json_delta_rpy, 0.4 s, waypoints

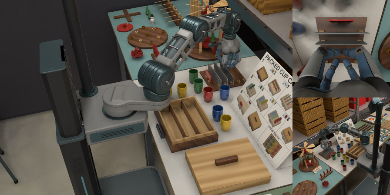R 657 221 84, 0 0 -100, 71 71 0, 22, tips 0 -20 158, 21 0 157, 0 20 157, -20 0 157. Base. Camera -40 -1197 1142, 14 77 -63, 97 -24 -7

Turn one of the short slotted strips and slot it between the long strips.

{"arm": {"position": {"x": -0.6, "y": -0.1, "z": -23.4}, "grip": 0.04, "thumb": {"thumb_x": 0.0, "thumb_y": 10.1, "thumb_z": -0.8}, "index": {"index_x": -8.0, "index_y": 0.0, "index_z": 0.1}, "middle": {"middle_x": 0.0, "middle_y": -8.0, "middle_z": 0.1}, "ring": {"ring_x": 8.0, "ring_y": 0.0, "ring_z": 0.1}}}
